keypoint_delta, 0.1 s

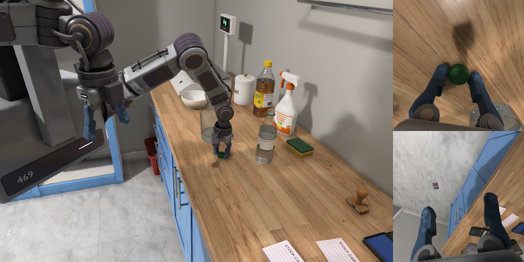R -179 263 480, 0 100 0, 56 0 83, 72. L 98 592 869, 0 100 0, -80 0 59, 30. Base. Camera 618, 0 50 87, 100 0 0

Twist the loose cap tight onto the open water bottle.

R500500500 L502463499522500480478500521 B500500500
